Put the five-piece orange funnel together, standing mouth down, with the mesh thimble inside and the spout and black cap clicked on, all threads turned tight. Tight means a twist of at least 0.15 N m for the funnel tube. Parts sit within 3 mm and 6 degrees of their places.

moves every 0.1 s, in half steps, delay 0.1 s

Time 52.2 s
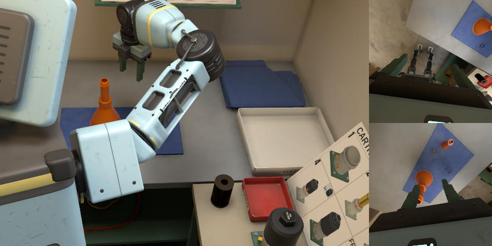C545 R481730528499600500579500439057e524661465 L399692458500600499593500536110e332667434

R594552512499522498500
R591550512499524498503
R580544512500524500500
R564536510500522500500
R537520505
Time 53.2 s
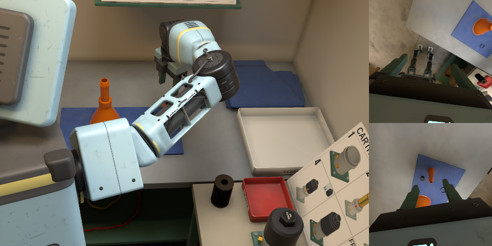C545 R511746532500600500559500420059e534671461 L399692458500600499593500536110e332666434

R495574496
R497566499500500500493
R500554500
R500538500
R500520500
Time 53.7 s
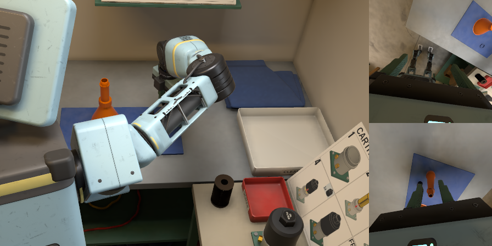C545 R510764531500600499559500419039e532676464 L399692458500600499593500536110e332666434

hold
hold
hold
R500500500500500500469
hold
hold
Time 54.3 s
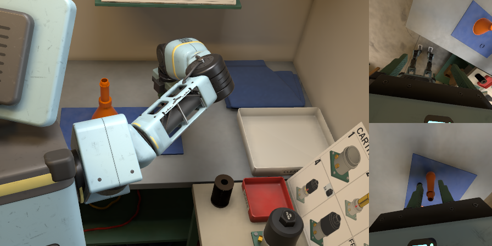C545 R510765531500600500559500420032e531677465 L399692458500600499593500536110e332666434

hold
hold
hold
R497484499
R492454498
R479430497
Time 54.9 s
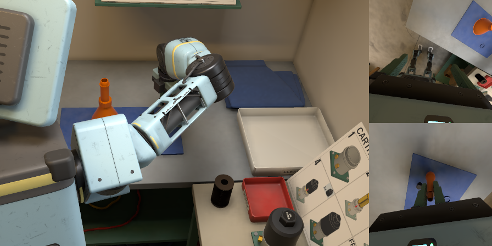C545 R510764531500600500559500420016e532676464 L399692458500600499593500536110e332667434

R462418494
R452416493
R447416492
R447418492e489470498
R450418493
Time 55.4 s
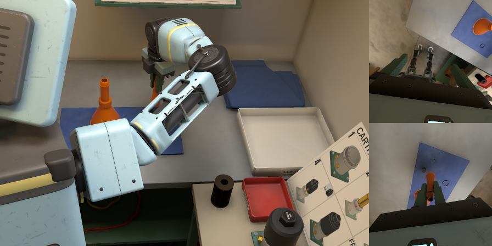C545 R500742530500600500559500419016e531668462 L399692458500600499593500536110e332667434

R447418492
R444418491
R438426490
R431434490
R421450490
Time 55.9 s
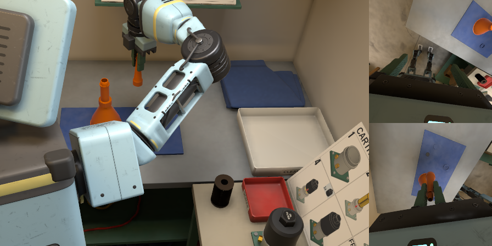C545 R484720527500600500559500419016e525658462 L399692458500600499593501536110e332667434

R413468488
R417484490
R432494492
R455498494
hold
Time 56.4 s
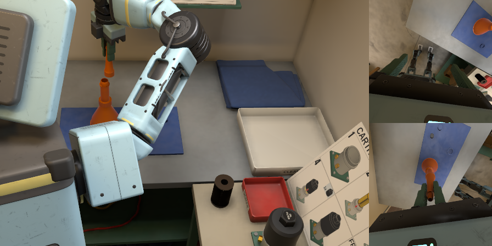C545 R463712524500600500559500419016e513650466 L399692458500600499593500536110e332667434

R497500499500500500500
hold
hold
R500504500
R501508502
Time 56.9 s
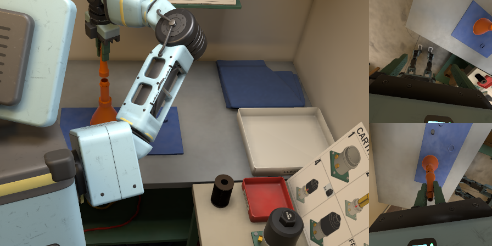C545 R460712524500600500559500419016e512649466 L399692458500600499593500536110e332667434

R501510502
R501510502
R501512502
R501512502
R501512502
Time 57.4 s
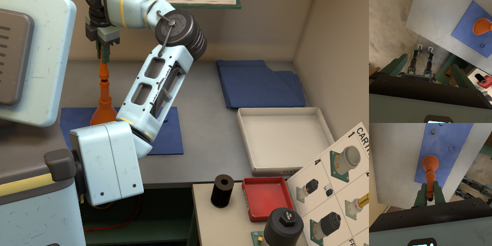C545 R461715524500600500559500419016e512650467 L399692458500600499593500536110e332667434

R501512502
R500510500
R500510500
R500512500
R500512500
